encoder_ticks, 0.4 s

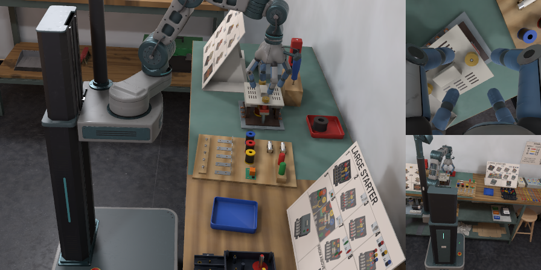R joints -56 73 20 84 0 77 157, 543 24 179, -1 0 -100, -99 -13 1, 77, tips 0 -49 158, 47 0 158, 0 47 158, -47 0 158. Torso joints 578. Base. Camera 216 -1570 1017, 6 83 -55, 100 -3 6
1407,2876,2274,3003,2043,2921,3831,77,0,-49,158,47,0,158,0,47,158,-47,0,158,578,0,0,2048

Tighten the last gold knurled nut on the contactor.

1412,2898,2140,3082,2047,2974,3239,160,0,-91,158,93,0,158,0,93,158,-93,0,158,578,0,0,2048
